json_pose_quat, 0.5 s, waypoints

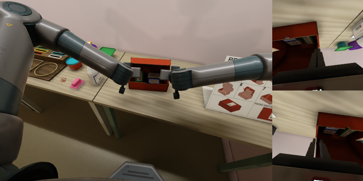R 660 -128 914, 82 -1 -58, 2 100 1, 19. L 662 100 913, 81 1 -58, -1 100 -1, 2. Base. Camera 133 8 1351, 64 7 -76, 11 -99 0
{"right": {"position": [0.660, -0.128, 0.914], "rotation": [0.461, 0.011, 0.887, 0.002], "gripper": 0.019}, "left": {"position": [0.662, 0.100, 0.913], "rotation": [0.456, -0.008, 0.890, 0.000], "gripper": 0.002}, "base": [0.000, 0.000, 0.000]}

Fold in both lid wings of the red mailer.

{"right": {"position": [0.615, -0.142, 0.940], "rotation": [0.460, 0.011, 0.888, 0.001]}, "left": {"position": [0.661, 0.100, 0.914], "rotation": [0.461, -0.008, 0.887, -0.001], "gripper": 0.000}, "base": [0.001, 0.000, 0.000]}
